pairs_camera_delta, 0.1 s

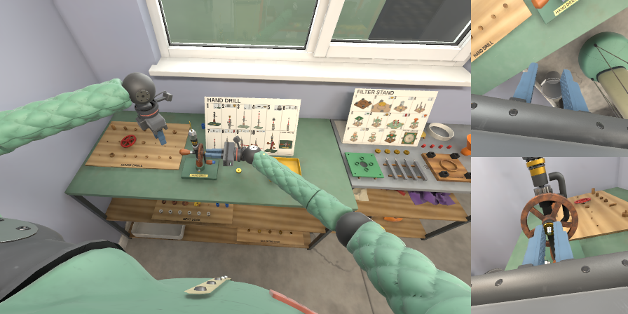R -127 -18 962, -100 -4 3, 5 -79 61, 14. L -278 -70 760, 0 61 79, 66 59 -46, 34. Base. Camera 896, 0 -61 -79

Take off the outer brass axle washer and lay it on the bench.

R: position x=-4 y=+1 z=+0 | L: position x=+0 y=+0 z=+0 rotation rx=+0.0 ry=+0.1 rz=+0.0 | base forward=+0 left=+0 turn_left=+0.0
